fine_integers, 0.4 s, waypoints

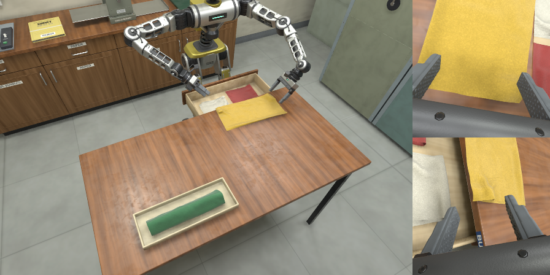R 429 -226 887, 57 59 -57, 71 0 71, 60. L 597 143 872, -4 -61 -79, -100 6 0, 100. Base. Camera 1465 -711 1845, -59 28 -76, 42 91 1
42943,-22627,88700,16295,21445,13934,6004,59650,14332,87173,17730,-18882,6093,10011,0,0,0

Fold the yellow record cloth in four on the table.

42935,-22600,88713,16289,21450,13938,6004,59754,12774,85046,17835,-18812,6140,10010,-2,0,0
